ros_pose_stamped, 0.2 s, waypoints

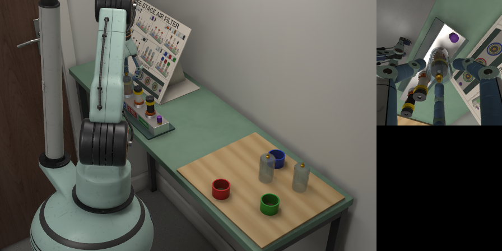R 299 491 976, 0 -1 -100, 100 4 0, 51, tips 0 -33 146, 29 17 147, -29 17 147. Base. Camera -465 -1045 1991, 45 67 -59, 83 -56 -1
pose: {position: {x: 0.2994, y: 0.4910, z: 0.9758}, orientation: {x: 0.691, y: 0.723, z: -0.003, w: 0.002}}
gripper: {position: 0.0507}
thumb: {thumb_x: 0.0000, thumb_y: -0.0333, thumb_z: 0.1465}
index: {index_x: 0.0288, index_y: 0.0171, index_z: 0.1469}
middle: {middle_x: -0.0288, middle_y: 0.0167, middle_z: 0.1469}
base: {forward: 0.0000, left: 0.0000, turn_left: 0.000}

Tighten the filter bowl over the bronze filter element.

pose: {position: {x: 0.2992, y: 0.4910, z: 0.9755}, orientation: {x: 0.696, y: 0.718, z: -0.003, w: 0.001}}
gripper: {position: 0.0407}
thumb: {thumb_x: 0.0000, thumb_y: -0.0283, thumb_z: 0.1465}
index: {index_x: 0.0238, index_y: 0.0141, index_z: 0.1469}
middle: {middle_x: -0.0238, middle_y: 0.0137, middle_z: 0.1469}
base: {forward: 0.0004, left: -0.0004, turn_left: 0.000}
